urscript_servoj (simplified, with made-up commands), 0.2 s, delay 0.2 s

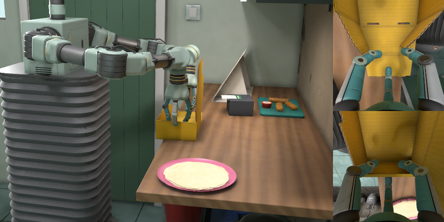R joints 86 29 -89 86 -123 103 -126, 550 -130 77, -1 6 -100, 88 -48 -4, 45, tips 0 -35 150, 28 18 150, -21 12 147. L joints 72 40 -74 90 -122 97 -131, 541 175 46, 1 -29 -96, -85 -50 15, 53, tips 0 41 150, 22 -13 150, -32 -18 151. Torso joints 345. Base. Camera 808 -1656 558, -18 94 -28, 98 20 2
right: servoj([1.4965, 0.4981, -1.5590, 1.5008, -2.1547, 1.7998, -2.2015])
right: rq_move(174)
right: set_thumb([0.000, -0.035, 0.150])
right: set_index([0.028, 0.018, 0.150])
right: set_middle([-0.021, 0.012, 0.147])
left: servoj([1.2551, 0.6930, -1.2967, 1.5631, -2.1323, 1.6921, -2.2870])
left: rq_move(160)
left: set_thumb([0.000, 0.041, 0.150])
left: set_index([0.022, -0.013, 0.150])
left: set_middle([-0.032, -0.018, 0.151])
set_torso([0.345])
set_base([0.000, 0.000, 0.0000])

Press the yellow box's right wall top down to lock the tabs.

right: servoj([1.4930, 0.4969, -1.5586, 1.5108, -2.1623, 1.7954, -2.1877])
right: rq_move(199)
right: set_thumb([0.000, -0.024, 0.147])
right: set_index([0.021, 0.012, 0.147])
right: set_middle([-0.020, 0.012, 0.146])
left: servoj([1.2361, 0.6997, -1.2725, 1.5759, -2.1152, 1.6667, -2.2798])
left: rq_move(108)
left: set_thumb([0.000, 0.052, 0.145])
left: set_index([0.042, -0.024, 0.147])
left: set_middle([-0.042, -0.024, 0.146])
set_base([0.000, 0.000, -0.0005])
